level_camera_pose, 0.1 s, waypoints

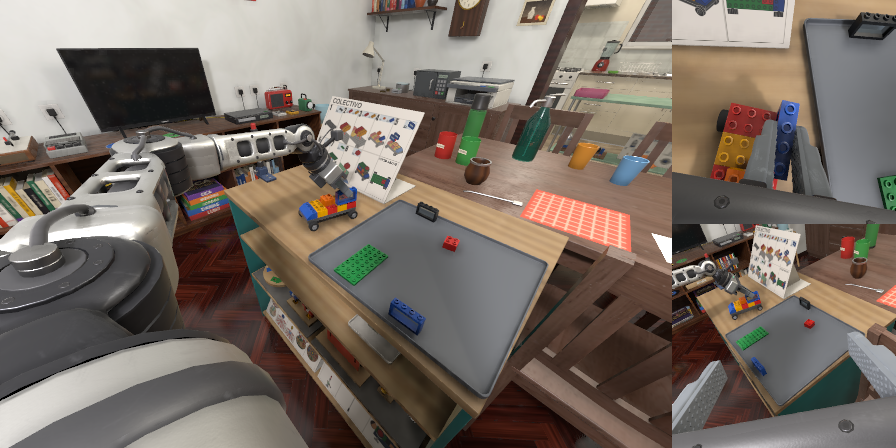R 309 48 25, -17 38 91, 98 -4 21, 110. L 28 336 625, 55 79 27, 47 -2 -88, 14. Base. Head 46 36. Camera 429, 0 59 81, 100 0 0
R577512256483538591598496521110 L507584406555579527547498412014 B500500500 E500500

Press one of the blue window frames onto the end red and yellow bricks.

L507586407555579528547499412000 E499498
